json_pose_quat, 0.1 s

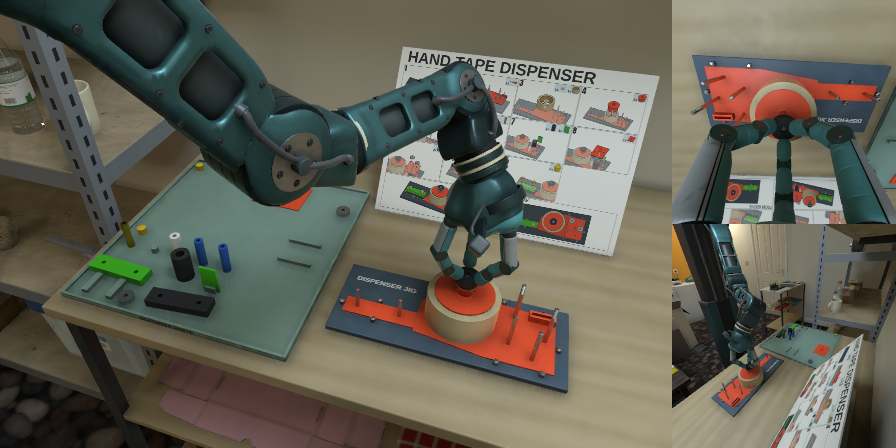R 446 -275 111, 1 1 -100, 45 89 1, 20, tips 0 -19 152, 14 8 150, -16 9 152. Base. Camera -103 -281 614, 73 27 -63, 33 -94 -1
{"arm": {"position": [0.446, -0.275, 0.111], "rotation": [0.005, 0.233, 0.973, 0.006], "gripper": 0.020, "thumb": [0.000, -0.019, 0.152], "index": [0.014, 0.008, 0.150], "middle": [-0.016, 0.009, 0.152]}, "base": [0.000, 0.000, 0.000]}

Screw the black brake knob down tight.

{"arm": {"position": [0.447, -0.275, 0.106], "rotation": [0.001, 0.484, 0.875, 0.001], "gripper": 0.023, "index": [0.019, 0.011, 0.154], "middle": [-0.016, 0.009, 0.153]}}
